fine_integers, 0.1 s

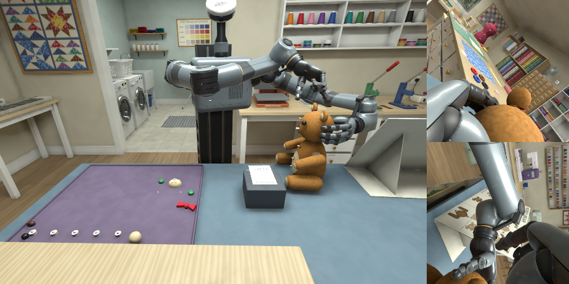R 418 247 296, 63 -19 -75, 27 96 -2, 68, tips 16 -11 122, 29 104 124, 6 44 79, -13 40 67. L 502 228 215, -38 -92 -1, -92 38 2, 96, tips 16 20 119, 28 -93 126, 6 -98 126, -17 -92 122. Base. Camera 1067 -293 469, -88 22 -42, 24 97 -2
41801,24741,29625,3188,24092,-1410,6839,1636,-1085,12243,2882,10372,12428,560,4438,7919,-1312,4049,6691,50209,22783,21512,9356,-13692,8968,9600,1636,1960,11920,2779,-9332,12572,560,-9843,12617,-1666,-9248,12197,0,0,0

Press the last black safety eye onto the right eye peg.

41808,24742,29621,3188,24091,-1414,7072,1631,-1278,12162,2865,10573,12353,560,4338,7519,-1329,4047,6624,50195,22789,21495,9357,-13703,8965,8379,1717,-1564,12611,2782,-6455,12468,460,-8340,12617,-1966,-8648,12197,-4,-1,4
